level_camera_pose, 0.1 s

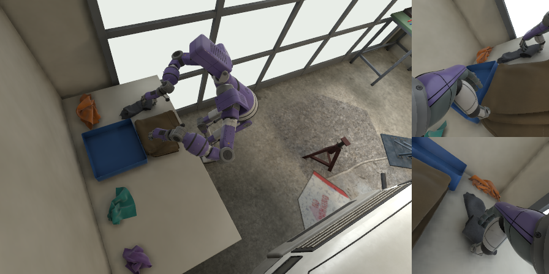R -210 1446 1011, -19 98 -3, -97 -19 -15, 52, tips 15 14 124, 21 81 126, 4 80 125, -13 81 121. L -105 1305 665, -16 99 5, 94 17 -31, 51, tips 15 -14 124, 21 -80 126, 4 -80 126, -12 -81 122. Base. Camera 1469, 13 87 47, 99 -15 0
R447861503481598497403481485052t500500500i500500500m500500500r500500500 L474826416484599505594517469051t500500500i500500500m500500500r500500500 B500500500

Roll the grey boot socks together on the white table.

R447862503481598497403481485051m500499500r500498500 L474826416484599505594517469052i500501500m500501500r500501500
